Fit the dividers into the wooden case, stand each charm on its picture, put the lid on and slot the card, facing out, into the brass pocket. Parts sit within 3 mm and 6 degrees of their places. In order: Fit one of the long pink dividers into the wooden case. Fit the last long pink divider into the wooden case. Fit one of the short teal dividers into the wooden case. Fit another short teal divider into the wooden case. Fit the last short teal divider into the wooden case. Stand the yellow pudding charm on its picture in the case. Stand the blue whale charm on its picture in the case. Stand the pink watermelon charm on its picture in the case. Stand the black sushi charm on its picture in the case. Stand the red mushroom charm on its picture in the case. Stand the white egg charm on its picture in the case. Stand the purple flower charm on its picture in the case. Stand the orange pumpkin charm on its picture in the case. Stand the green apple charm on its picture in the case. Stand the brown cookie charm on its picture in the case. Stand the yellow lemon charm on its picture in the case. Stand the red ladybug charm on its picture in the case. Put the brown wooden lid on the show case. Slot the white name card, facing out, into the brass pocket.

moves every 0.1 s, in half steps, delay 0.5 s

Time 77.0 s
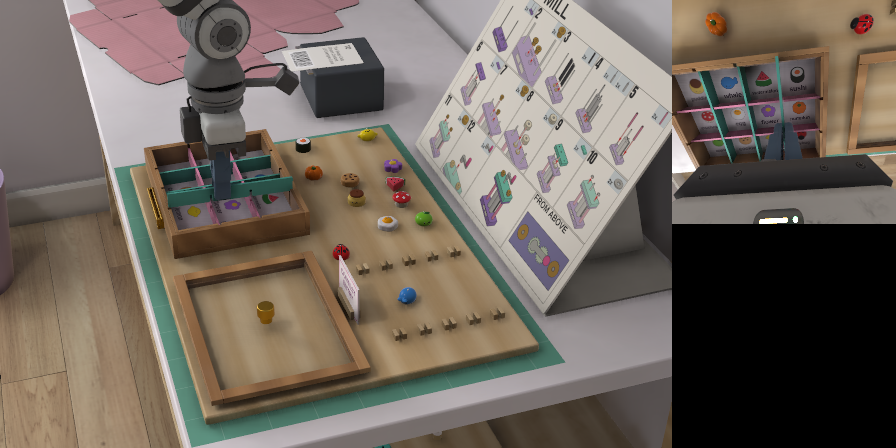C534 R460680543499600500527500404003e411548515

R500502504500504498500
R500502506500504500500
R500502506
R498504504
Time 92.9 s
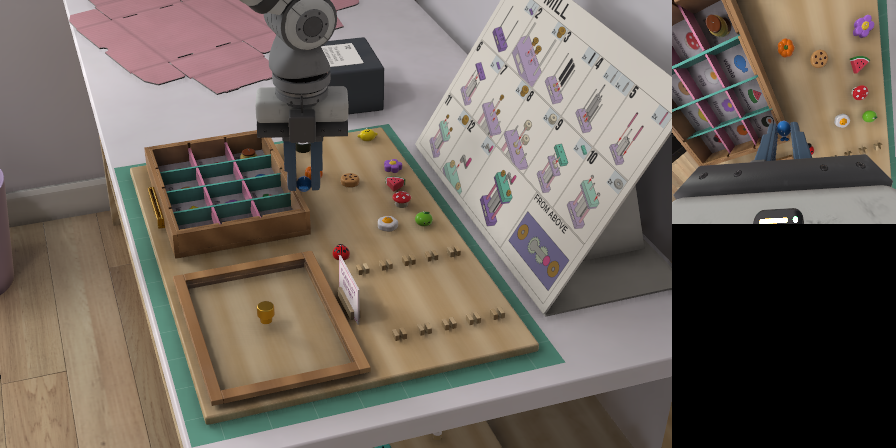C534 R486677544500600500600500502019e423557515

R492512514
R498510502
hold
R500504498
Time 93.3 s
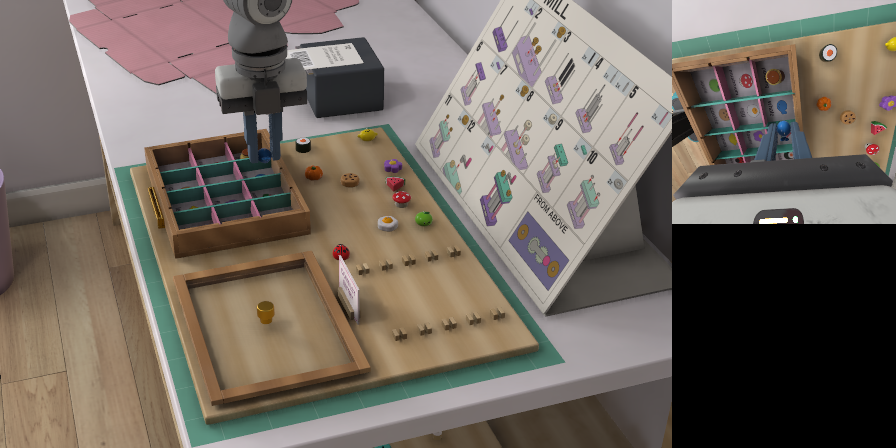C534 R471678564500600500597500526019e416556524

R500502500500498500500
hold
R500498500500500500500
hold
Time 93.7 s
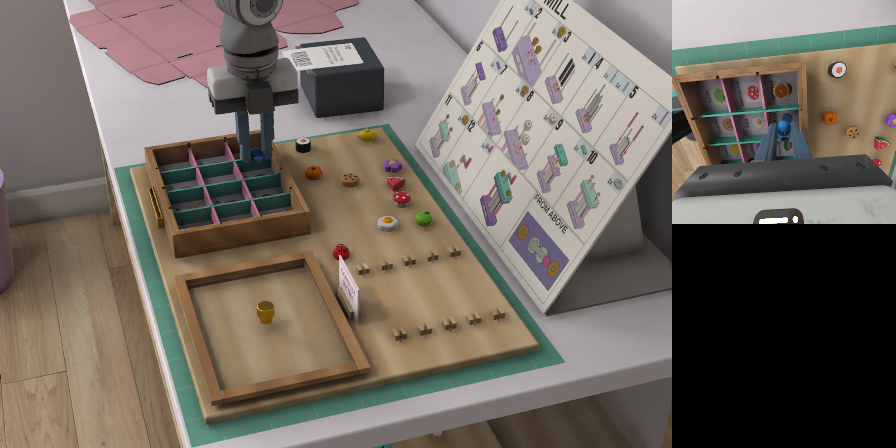C534 R469680567500600500596500529019e415557527

R500502500
R500514500
R500526500500498500500
R500530500
R500526500
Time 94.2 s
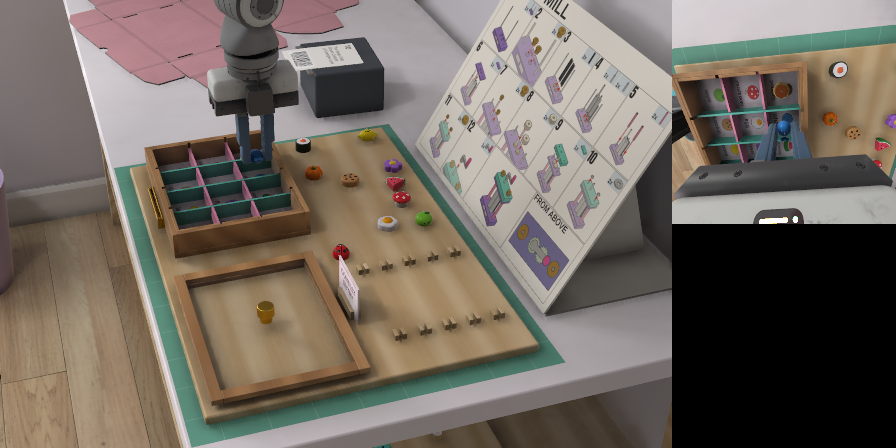C534 R469680567500600500596500529019e416557527

R500518500
R500510500
hold
hold
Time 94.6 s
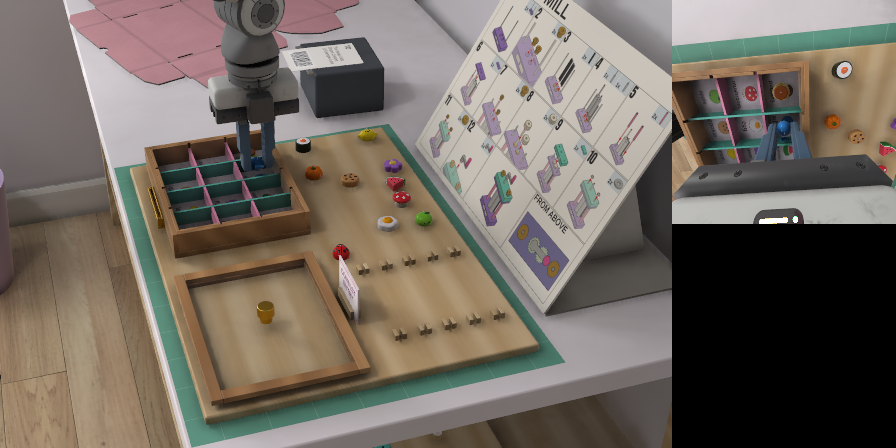C534 R469684567500600500595500530019e417559528

R500500500500500500510
R500500500500500500505
hold
hold
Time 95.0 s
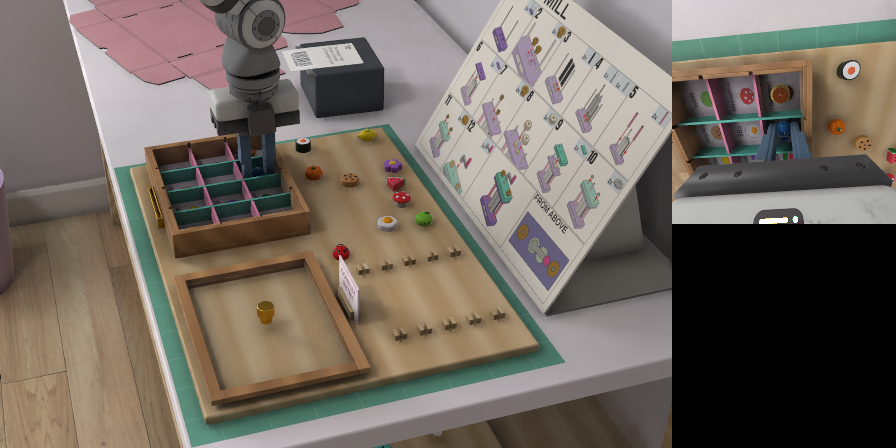C534 R470687567500600500595500530019e419561529

hold
hold
R500484498
R500466498
R500454500
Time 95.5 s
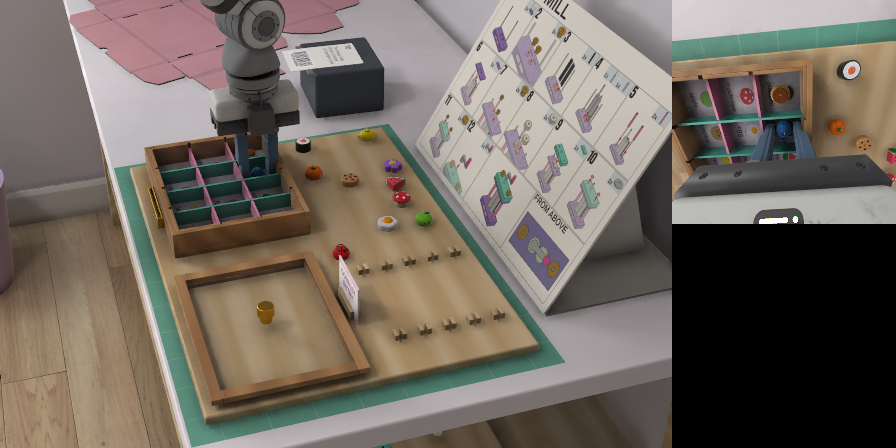C534 R470688567500600500595500530024e419561529

R502456500500506500500
R516472500500522500500
R532490498500542500511
R554500497500566500500
R568500495500586500500
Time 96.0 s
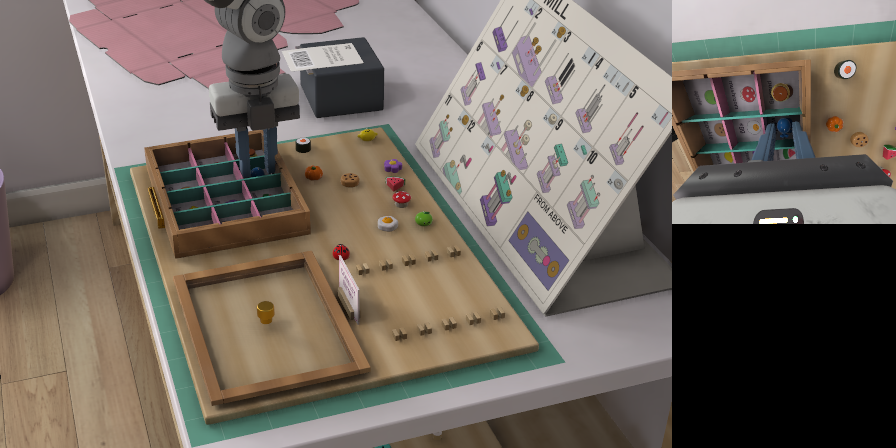C534 R470684567500600500595500530024e417559528

R576500495500596500500
R578500495498600500500
R578500495498602500500
R576500495500602498500
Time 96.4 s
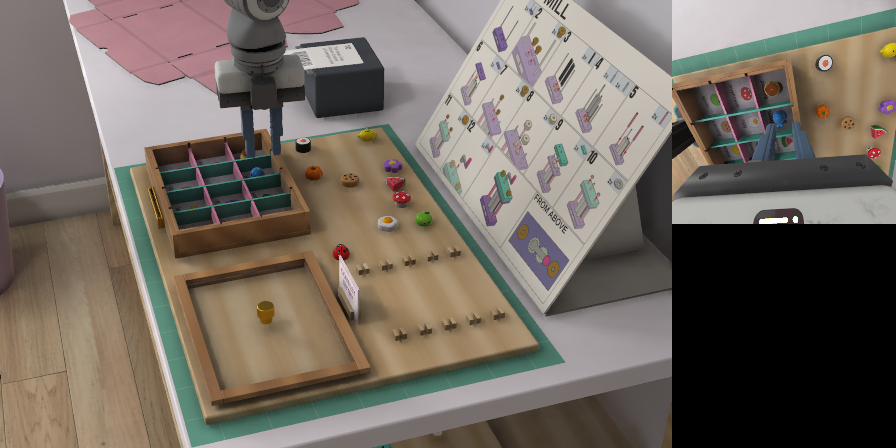C534 R473678567500600500599500514025e417558526

R576500495500602498500
R576500495500600500500
R574502495498594500500
R566506495498586498500
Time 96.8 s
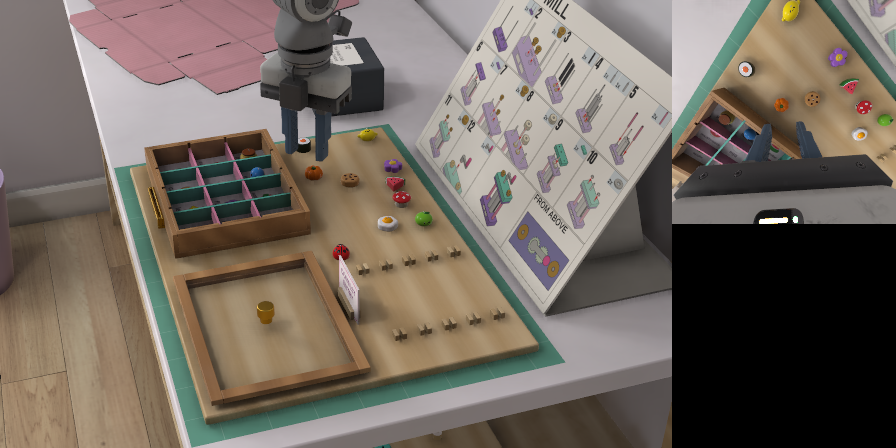C534 R489678566500600500585500448035e425565526

R546516497500562498500
R526524498500536498500
R512520500500516500500
R502512500
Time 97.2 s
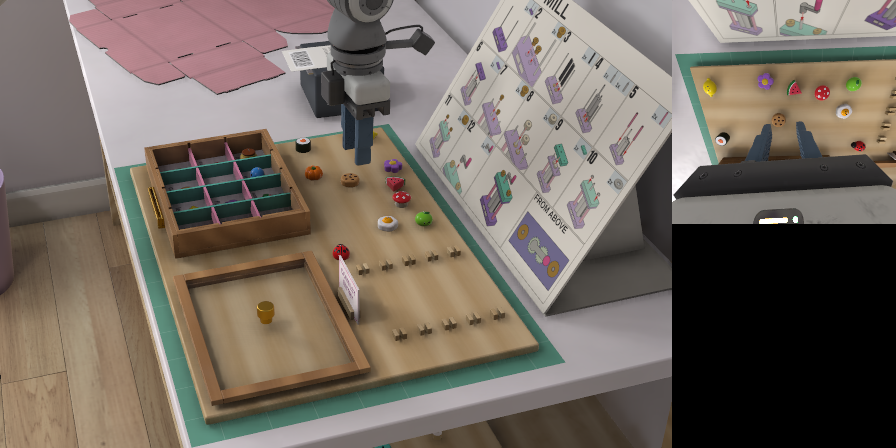C534 R506678565499600500526500403035e434576526

R500506500
hold
hold
R498500500
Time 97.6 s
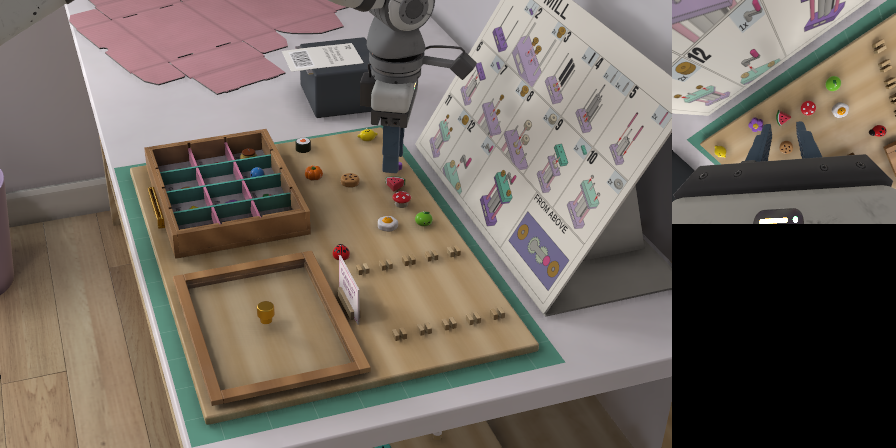C534 R516680564500600500481500402035e440586526

hold
hold
R500504500500494500500
R500512500500488498500
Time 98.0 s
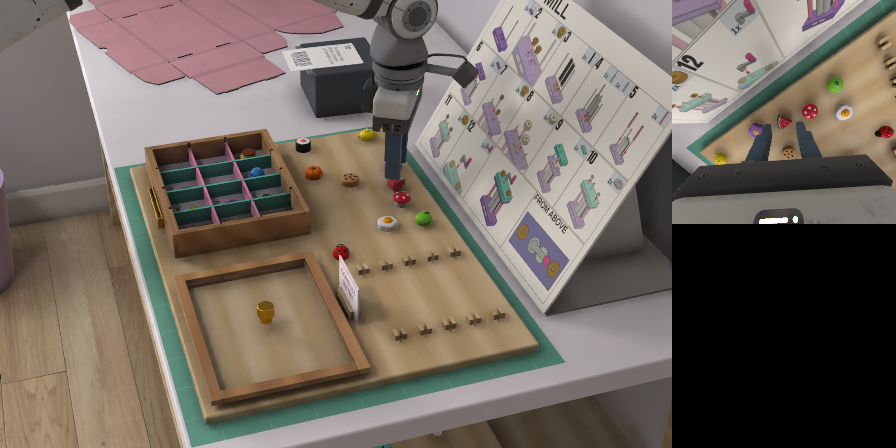C534 R517683564500600500477500403035e441588526

R500524500
R500532500
R500524498
R500512498
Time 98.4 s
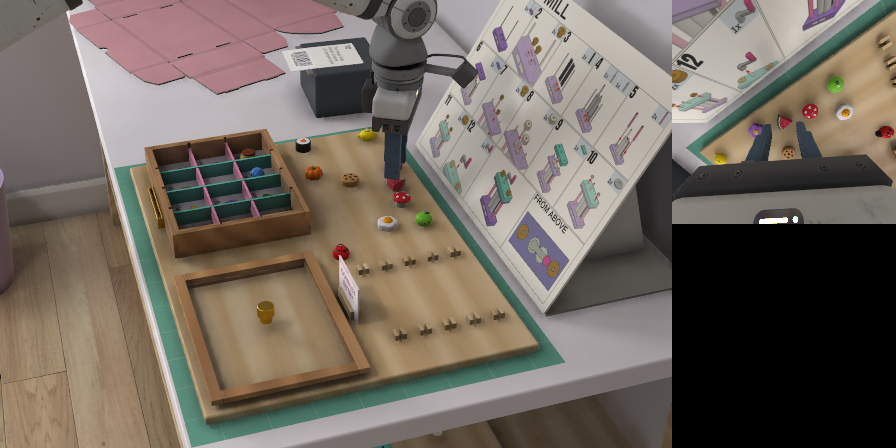C534 R517683564500600500477500403035e441587526

hold
hold
R500498502500500500484
R500500500
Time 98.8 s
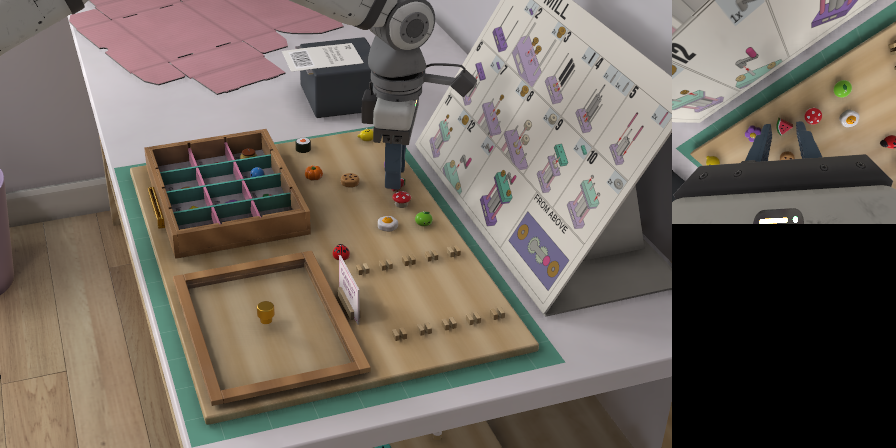C534 R517688564500600500482500402035e442590527

hold
hold
hold
hold
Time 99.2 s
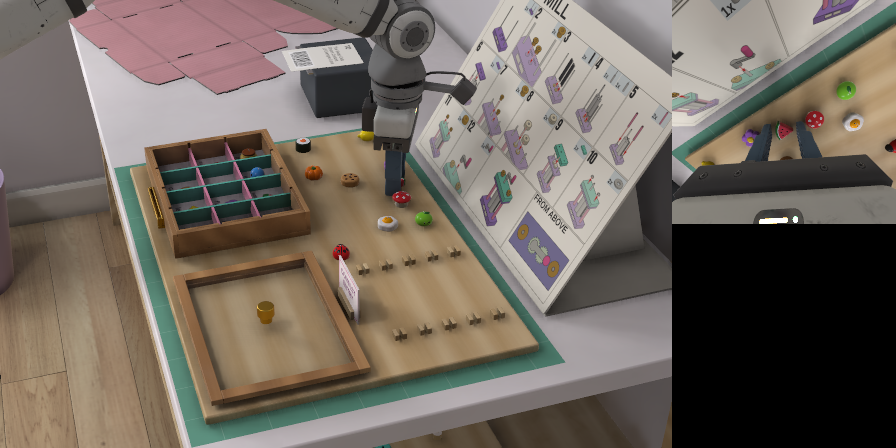C534 R517690564500600500482500402035e442590527

hold
hold
R494484500500494500500
R488466498500484500500
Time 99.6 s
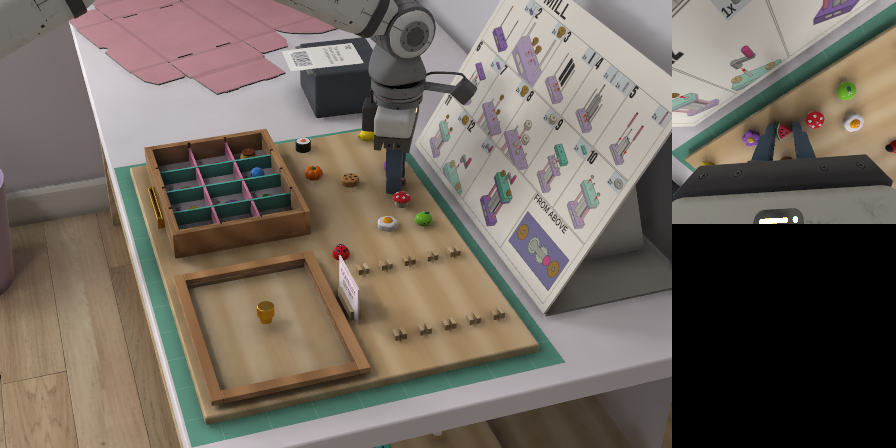C534 R517690564500600500482500402024e442590527

R472444494500462500500
R454438489500440502500
R442454487500424502500
R436482485500414502500
R434498485500410502500
R434498485502410500500
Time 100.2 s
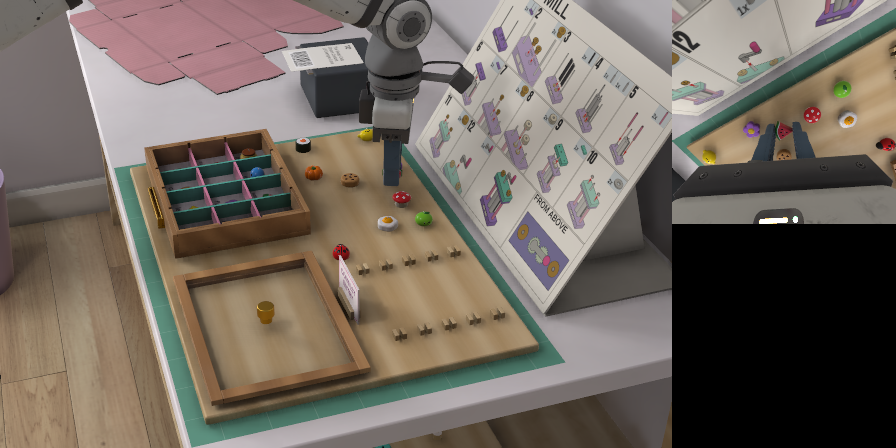C534 R515685563501600500491500400024e441587526

R434498487502410500500
R434498487500410502500
R434500485500410502500
R434500485500412500500
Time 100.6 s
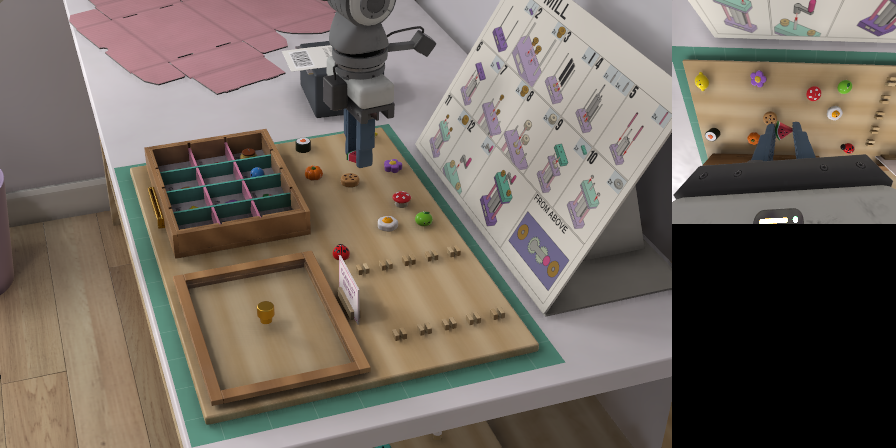C534 R504677561500600500540500408024e433573524

R436500485500416500500
R444500487500424500500
R462502492500446502500
R478506496500468502500
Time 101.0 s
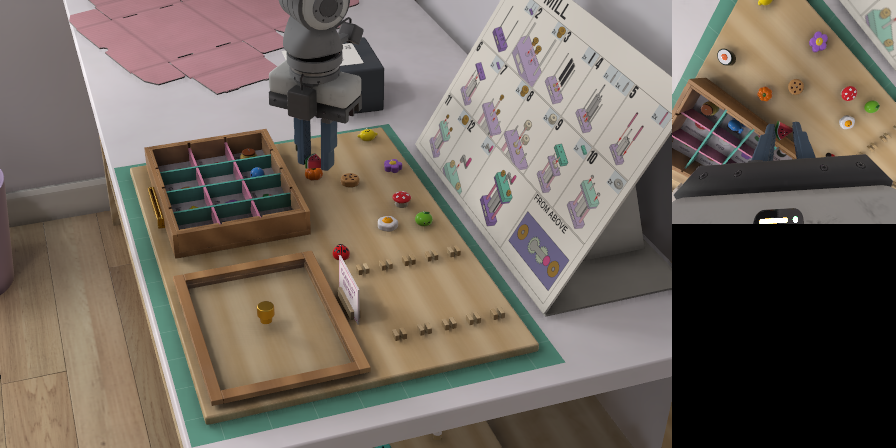C534 R488677558500600500592500461024e425563522

R490510498500486500500
R496510498500496500500
R500508500
R502506500
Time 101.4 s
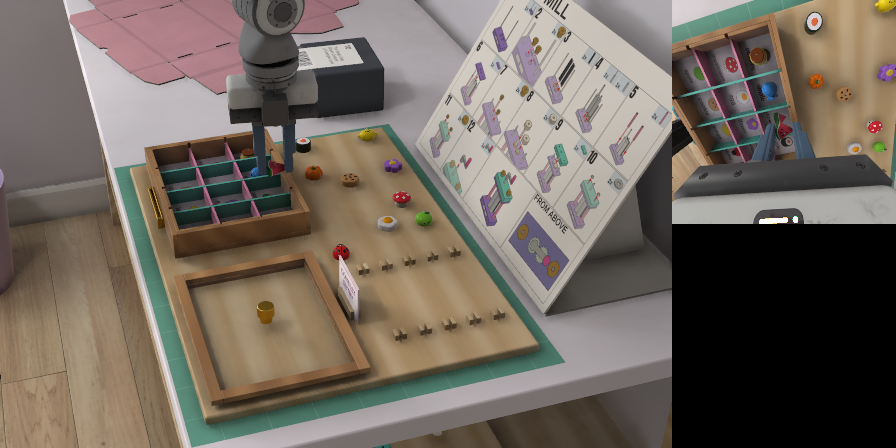C534 R475678555501600500598499519024e418556520

R500504500
hold
hold
hold
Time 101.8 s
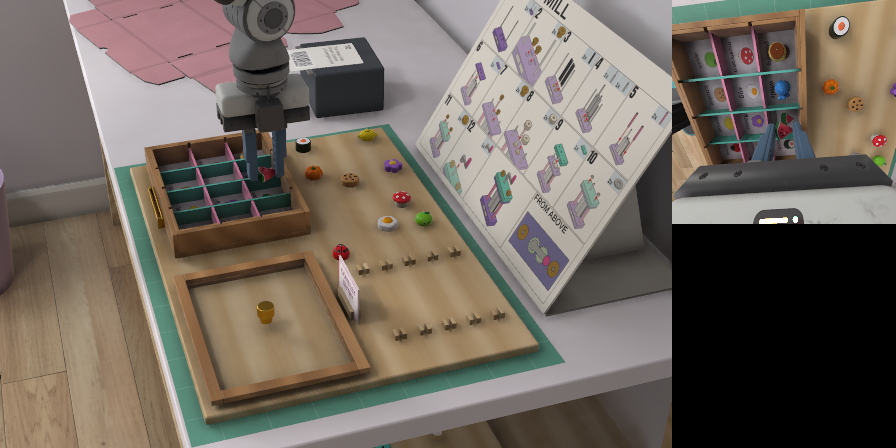C534 R473679554500600500596500529024e417555520

R500514500
R500528498
R500532498
R500528500
R498518500
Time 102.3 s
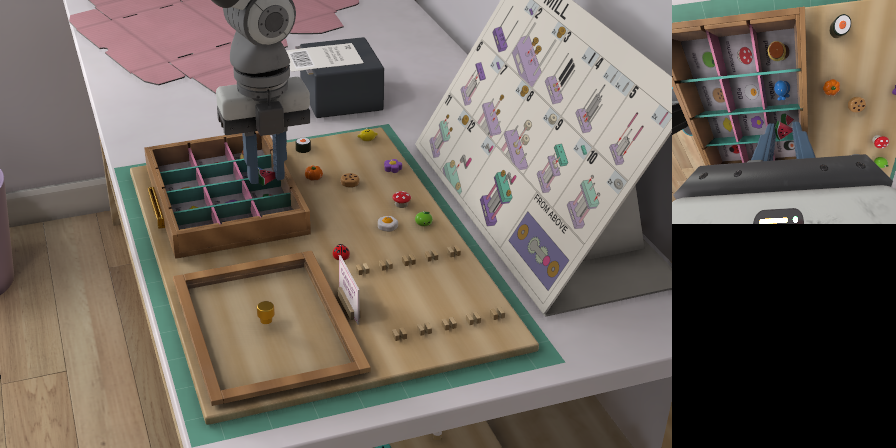C534 R473680554500600500596500529024e418556521

R500510500
hold
hold
R500500500500500500510
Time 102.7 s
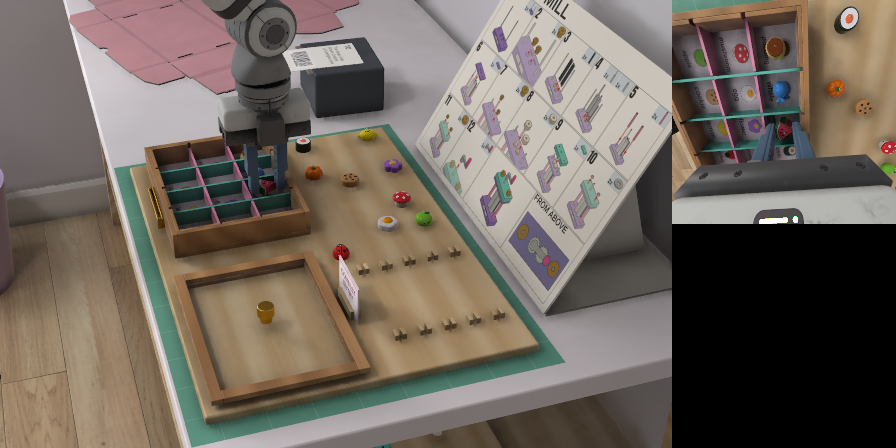C534 R473685554500600500596500529024e420558522

R500500500500500500503
hold
hold
hold
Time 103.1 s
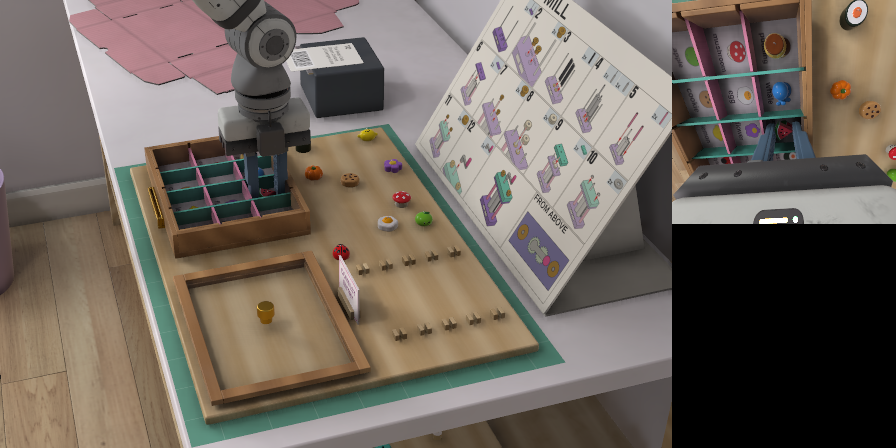C534 R473688554500600500596500529024e421559523

hold
hold
R500484500
R500468500
R500454500
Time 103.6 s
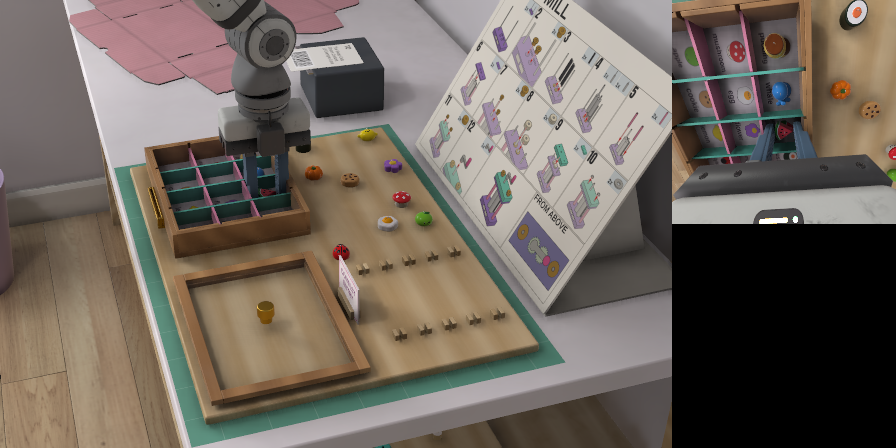C534 R473688554500600500596500529027e421559523

R500452504
R506470520
R511490540500500500508
R519500564
R527500582
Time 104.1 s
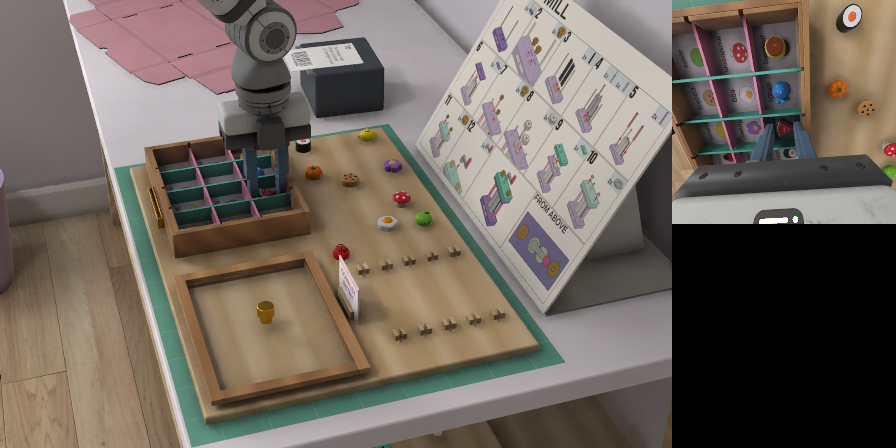C534 R473685554500600500596500529027e420558522

R529500592
R529502594
R527502590
R523504580
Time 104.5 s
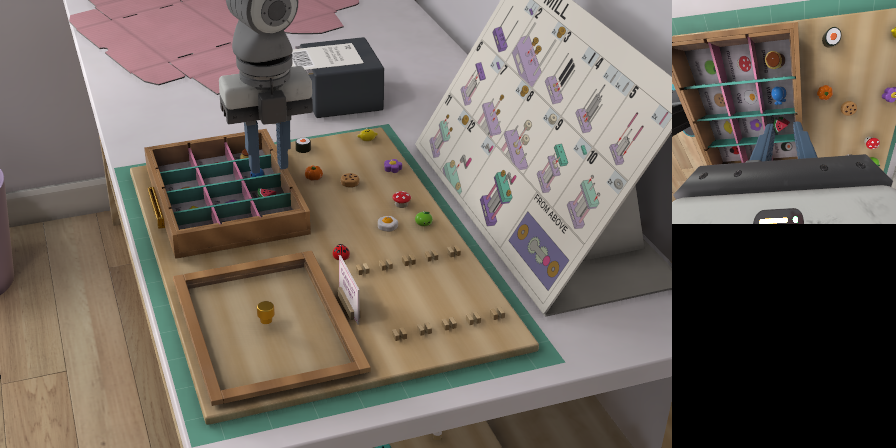C534 R475678558500600500596500528027e417556522

R517514556
R510526532
R506522512
R502512502
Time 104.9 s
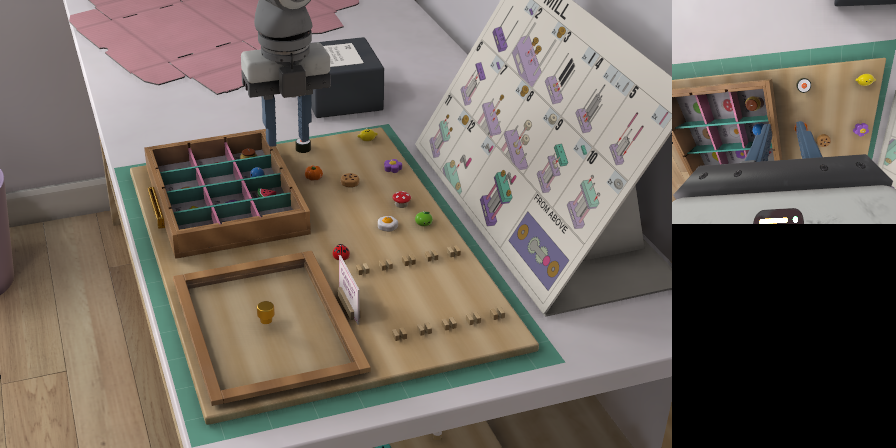C534 R481678577500600500596500529035e421565532

R500504500
hold
R500502500
hold
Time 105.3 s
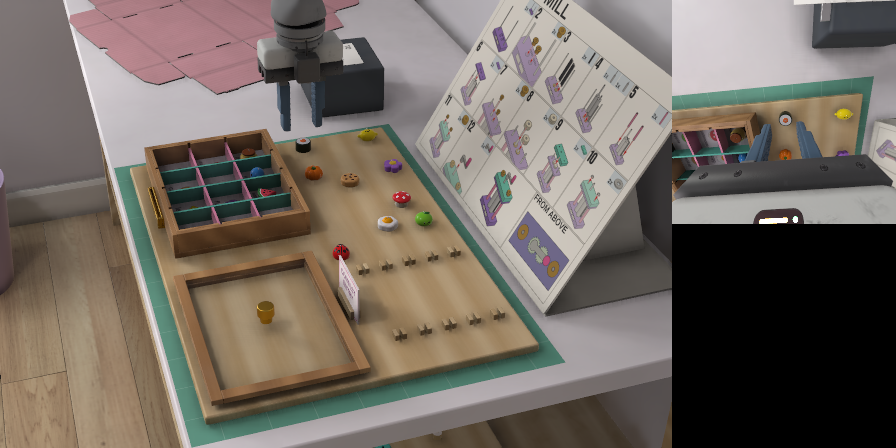C534 R484681590500600500596500529035e424574540

hold
hold
R500512498
R500522498
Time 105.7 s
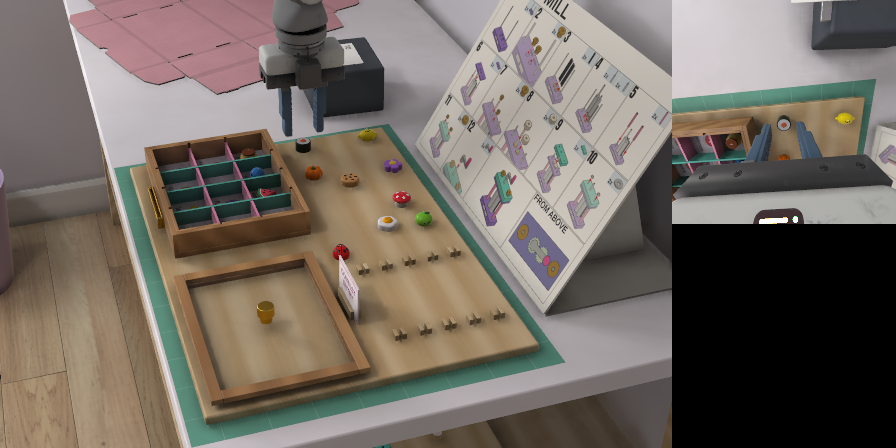C534 R485683591500600500596500528035e424576540

R500528498
R500524500
R500516500
R500508500
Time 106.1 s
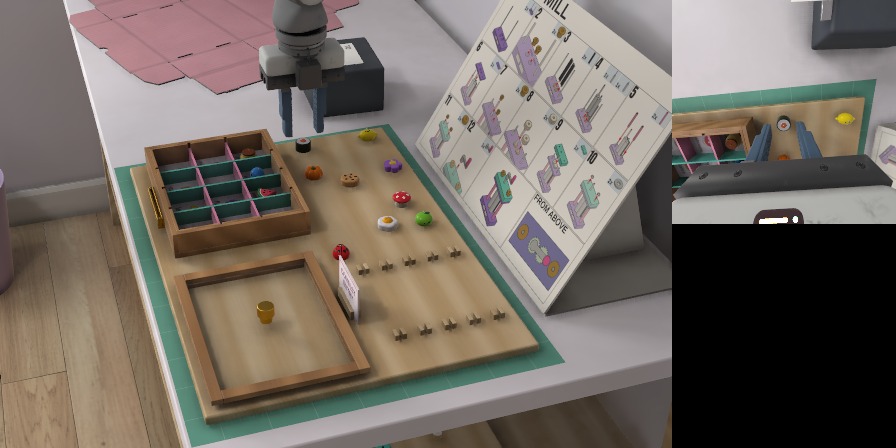C534 R485683591500600500596500528035e424576540

hold
hold
R500500500500500500482
hold
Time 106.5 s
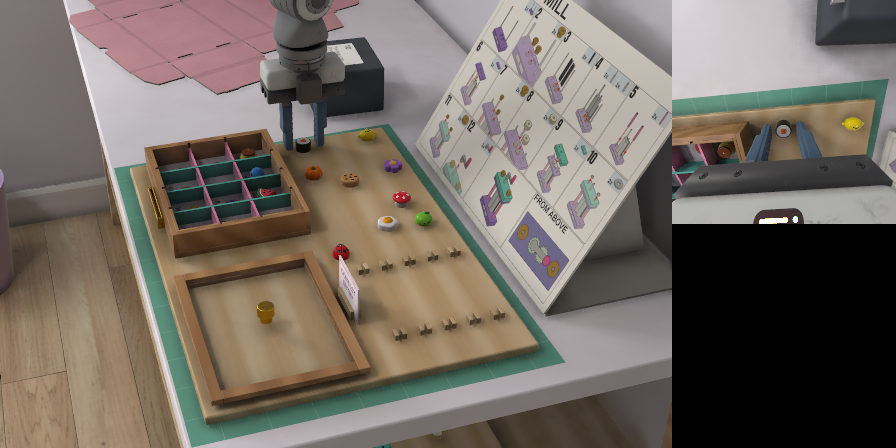C534 R485689591500600500596500528035e426578541

hold
hold
hold
hold
hold
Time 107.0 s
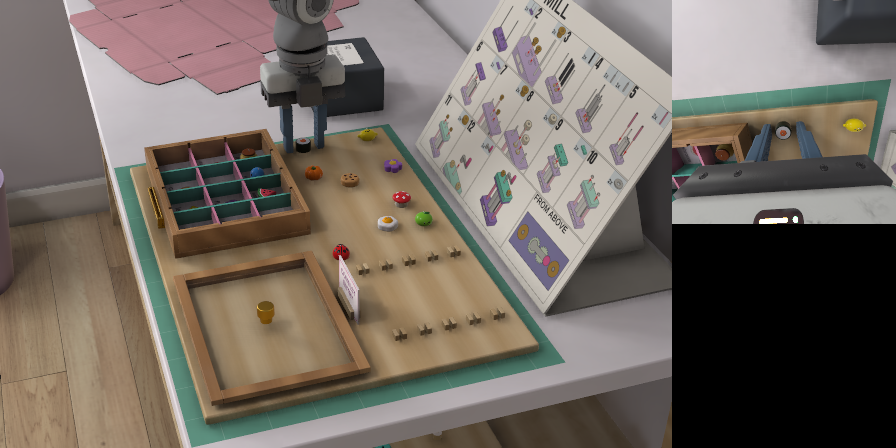C534 R485690591500600500596500529035e426579541

hold
R500484498
R498466494
R494446474
R491438448
R487454414
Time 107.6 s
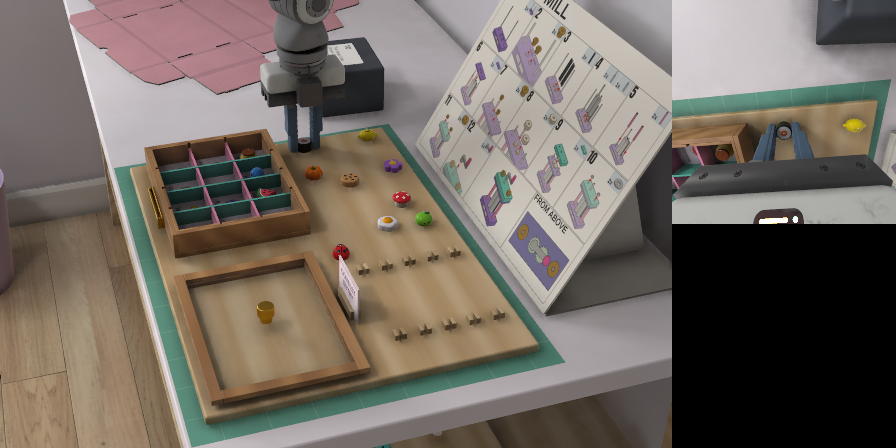C534 R485690591500600500596500529022e426579541

R481482390
R480496378
R480498374
R480500380
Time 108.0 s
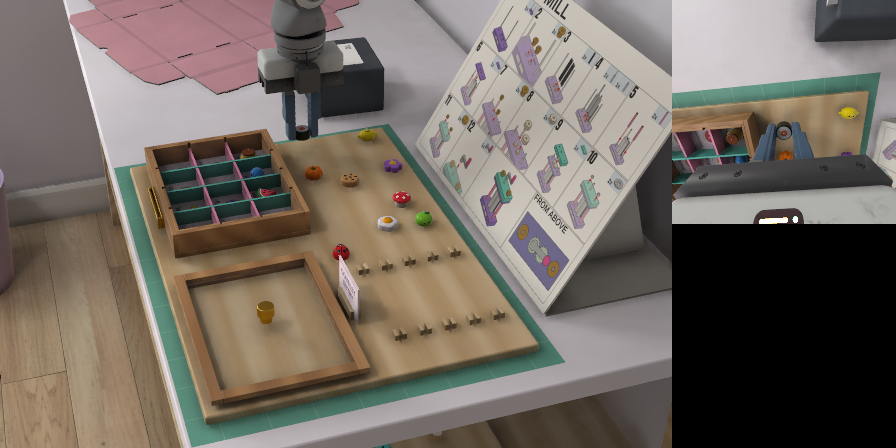C534 R484683588500600500596500528022e424574539

R481502394
R487506424
R493510456
R498510482
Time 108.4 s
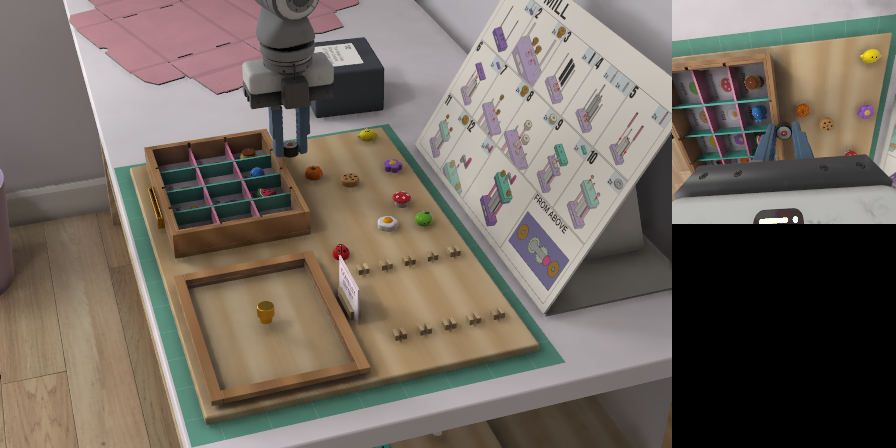C534 R480677563500600501596500528022e420561526

R500508496
R500506500
hold
hold
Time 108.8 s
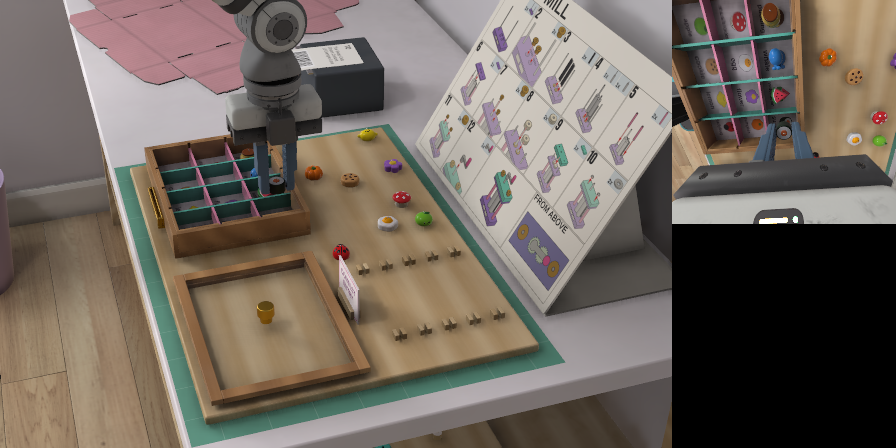C534 R477678543500600500596500529022e419554515

R500500500
hold
hold
R500514500
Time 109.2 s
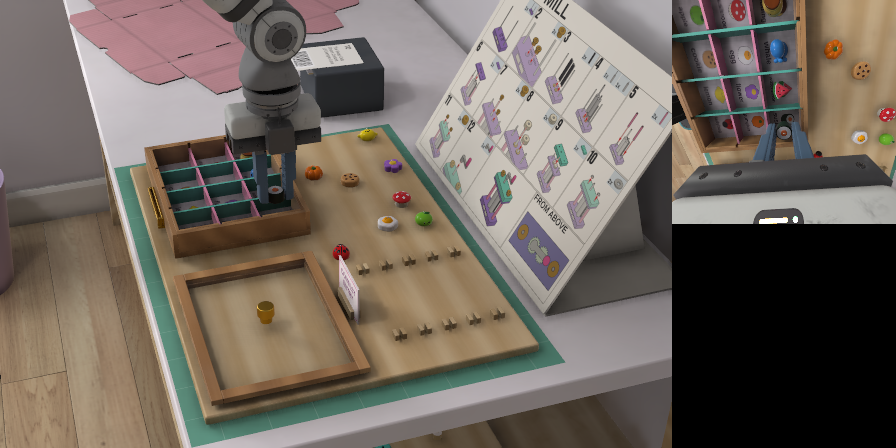C534 R477680542500600500596500529022e419554514

R500526500
R500532500
R500526500
R500518500
R498510500
hold
R500500500
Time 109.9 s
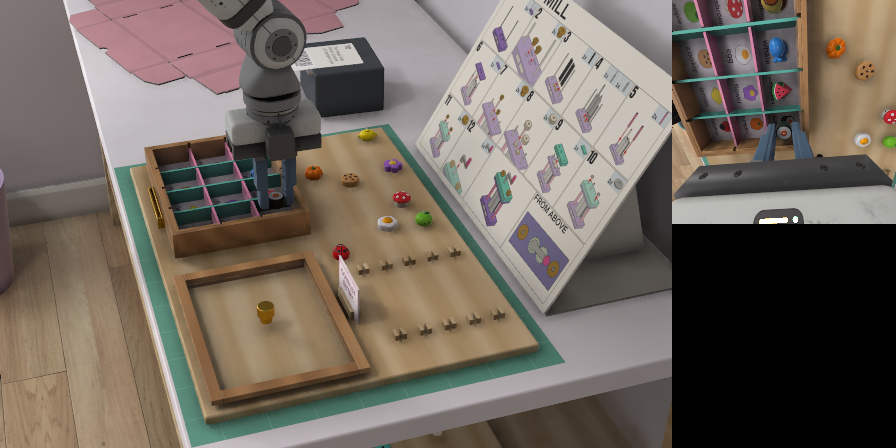C534 R477683542500600500596500529022e421556515

hold
hold
R500498500500500500510
R500498500500500500504
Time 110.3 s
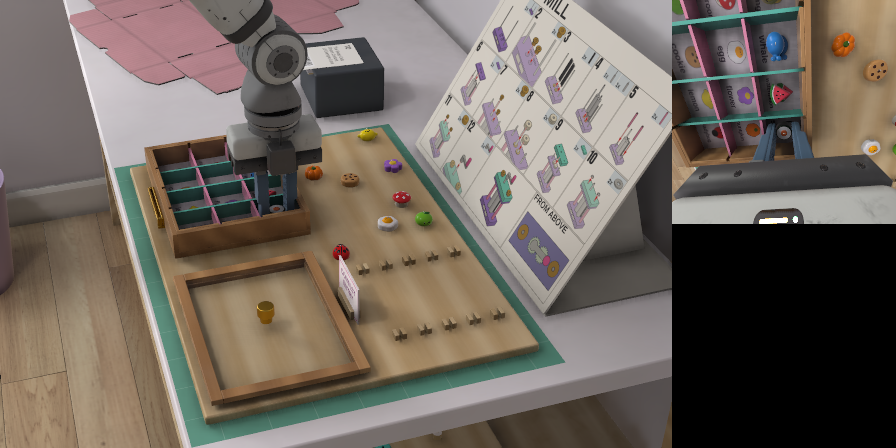C534 R477687542500600500596500529022e423558516

hold
hold
hold
hold
hold
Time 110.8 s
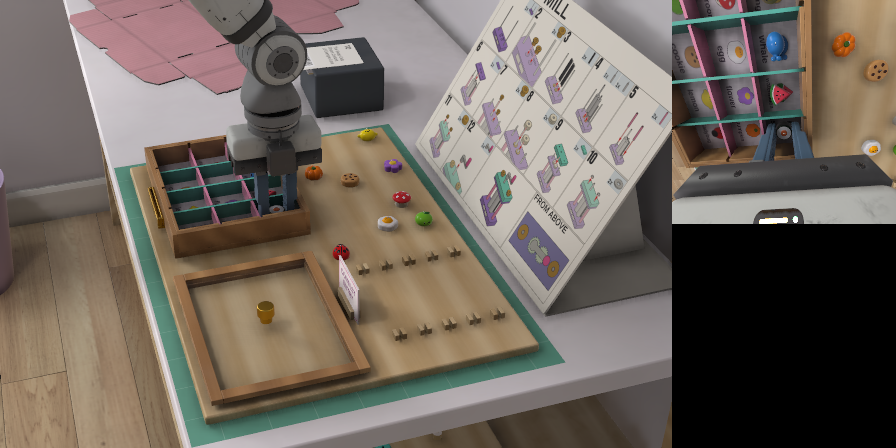C534 R477687542500600500596500529022e423558516

R500484500
R500468500
R500456500
R504456500
R522470506
R544490513500500500511
